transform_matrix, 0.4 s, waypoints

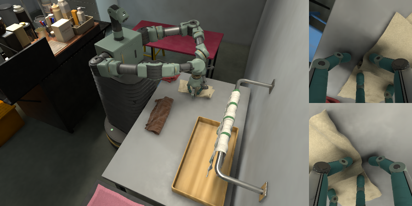R 539 124 795, 0 1 -100, -71 -71 -1, 41, tips 0 -27 147, 24 14 147, -27 16 146. L 506 243 795, 1 -1 -100, 96 -26 1, 46, tips 0 29 147, 26 -16 146, -28 -17 146. Base. Camera 935 -808 1769, -43 53 -73, 81 59 -4
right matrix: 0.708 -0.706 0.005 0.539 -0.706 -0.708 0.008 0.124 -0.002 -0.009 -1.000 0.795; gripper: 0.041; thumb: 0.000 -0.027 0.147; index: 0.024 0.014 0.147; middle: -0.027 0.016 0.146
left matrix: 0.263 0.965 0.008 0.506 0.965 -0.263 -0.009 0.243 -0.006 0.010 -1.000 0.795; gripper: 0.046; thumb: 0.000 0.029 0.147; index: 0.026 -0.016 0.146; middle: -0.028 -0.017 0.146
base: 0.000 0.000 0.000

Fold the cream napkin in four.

right matrix: 0.707 -0.707 0.001 0.538 -0.707 -0.707 0.000 0.125 0.001 -0.001 -1.000 0.791; gripper: 0.026; thumb: 0.000 -0.018 0.147; index: 0.016 0.009 0.147; middle: -0.021 0.012 0.146
left matrix: 0.260 0.966 0.002 0.506 0.966 -0.260 -0.003 0.242 -0.002 0.003 -1.000 0.792; gripper: 0.033; thumb: 0.000 0.021 0.147; index: 0.021 -0.013 0.146; middle: -0.024 -0.014 0.146
